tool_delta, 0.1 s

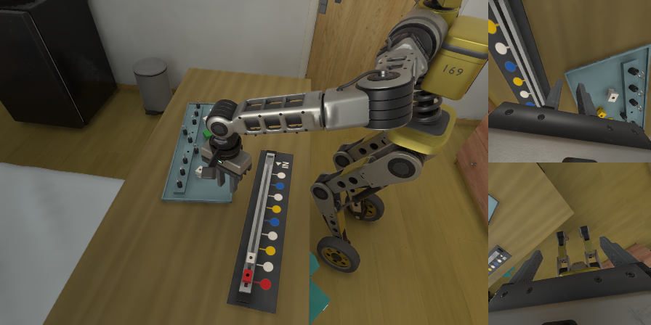R 287 341 1027, 0 100 0, 59 0 81, 110. L -36 576 460, 0 100 0, -83 0 56, 28. Base. Camera 641, 1 73 68, 100 -1 0

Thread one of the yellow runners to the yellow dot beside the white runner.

R500500500 L470538500500500510500 B500500500
